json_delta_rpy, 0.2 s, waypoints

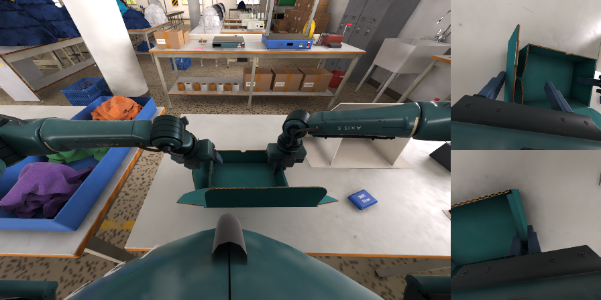R 448 -185 844, 0 -1 -100, 2 -100 1, 9. L 434 69 904, 37 -28 -89, -9 -96 27, 80. Base. Head 1 45. Camera 110 2 1288, 71 1 -71, 2 -100 0

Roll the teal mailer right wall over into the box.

{"right": {"position": {"x": -0.2, "y": 0.9, "z": -4.9}, "rotation": {"roll": 0.6, "pitch": 0.1, "yaw": -0.6}, "grip": 0.00}, "left": {"position": {"x": -0.5, "y": -33.8, "z": 17.2}, "rotation": {"roll": 2.2, "pitch": 3.0, "yaw": 0.6}}, "base": {"forward": -0.1, "left": 0.1, "turn_left": 0.0}, "head": {"pan": 0.0, "tilt": -0.1}}
